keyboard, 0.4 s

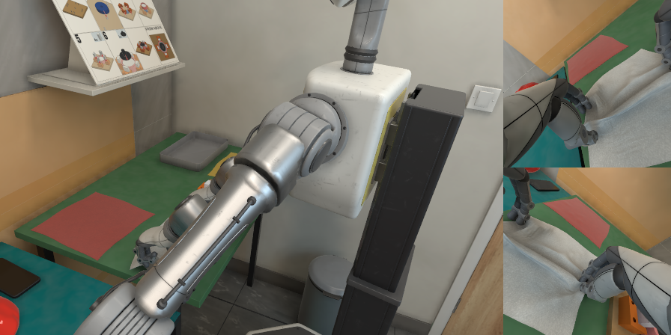R -99 679 891, 4 100 -2, -94 5 35, 0, tips 18 49 133, 27 61 135, 9 59 136, -11 47 60. L -179 673 708, 0 100 0, 94 0 -35, 45, tips 14 -20 134, 25 -82 136, 7 -81 135, -11 -44 71. Base. Camera 696, 5 46 89, 100 -10 0

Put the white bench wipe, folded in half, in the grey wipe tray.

L> f11 w4
